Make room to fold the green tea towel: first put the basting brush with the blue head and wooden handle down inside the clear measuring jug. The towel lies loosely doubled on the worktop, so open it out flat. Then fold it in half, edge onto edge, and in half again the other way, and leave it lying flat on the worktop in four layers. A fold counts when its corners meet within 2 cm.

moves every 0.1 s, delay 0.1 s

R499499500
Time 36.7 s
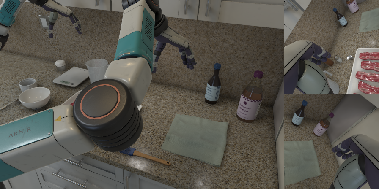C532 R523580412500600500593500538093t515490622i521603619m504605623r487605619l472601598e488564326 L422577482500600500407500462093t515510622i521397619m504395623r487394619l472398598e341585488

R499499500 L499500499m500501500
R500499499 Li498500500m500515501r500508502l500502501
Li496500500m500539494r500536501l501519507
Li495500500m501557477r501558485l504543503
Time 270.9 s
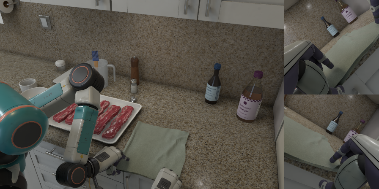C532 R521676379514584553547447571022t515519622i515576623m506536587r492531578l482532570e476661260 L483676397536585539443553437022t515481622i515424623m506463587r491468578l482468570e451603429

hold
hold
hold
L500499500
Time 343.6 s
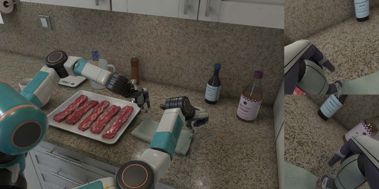C532 R558665440519598506569482570009t515528622i515567623m506537587r491531578l482532570e498636345 L506658465534594493462507408009t515472622i515433623m506464587r491469578l482468570e407614486

R500501499501500500500 L499499499
R499499500
R501500499
R501500499
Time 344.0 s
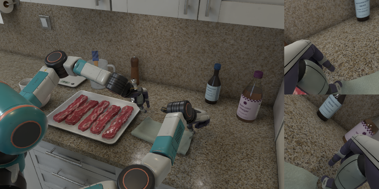C532 R558667440520598510568479570009t515528622i515567623m506537587r491531578l482532570e498638344 L505658465534594493462507408009t515472622i515433623m506464587r491469578l482468570e407614486

R499503500 L499499500
R497507502 L499499500
R497509502
R496508503 L498499500
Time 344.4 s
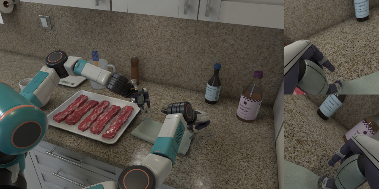C532 R559669440519598510568479570009t515528622i515567623m506537587r491531578l482532570e498638344 L506658465534594493462507408009t515472622i515433623m506464587r491469578l482468570e407614485

R496506502
R497505502
R498503501 L500500500
R497501502
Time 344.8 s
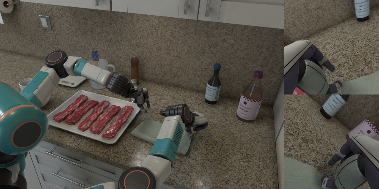C532 R557672441520598510568479570009t515528622i515567623m506537587r491531578l482532570e498640344 L505658465534594493462507408009t515472622i515433623m506464587r491469578l482468570e407614486

R496499503
R497499503
hold
R499500500
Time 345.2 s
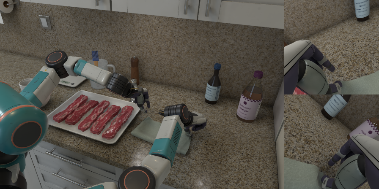C532 R556672442519598510568479570009t515528622i515567623m506537587r491531578l482532570e498640345 L505658465534594493462507408009t515472622i515433623m506464587r491469578l482468570e407614486

hold
Rt501500501
hold
hold
hold
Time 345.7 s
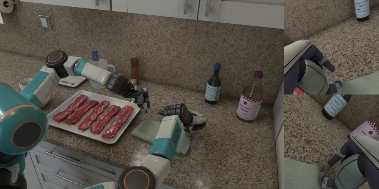C532 R556672442519598510568479570008t515528622i515567623m506537587r491531578l482532570e498640345 L505658465534594493462507408009t515472622i515433623m506464587r491469578l482468570e407614486

R500500499
hold
R501500499t500499500 L500499500
R500500501 L500499501
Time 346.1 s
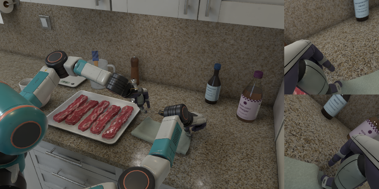C532 R556672441519598510569479570008t516529622i515567623m506537587r491531578l482532570e498640344 L505658464534594493462507408009t515472622i515433623m506464587r491469578l482468570e407614486

hold
hold
hold
R500493500t500499500
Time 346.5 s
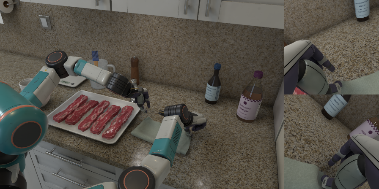C532 R556672442519598510568480570008t515528622i515567623m506537587r491531578l482532570e498640345 L506658465534594493462507408009t515472622i515433623m506464587r491469578l482468570e407614486

R501485498
R504478495
R508475493
R509477492t500501500
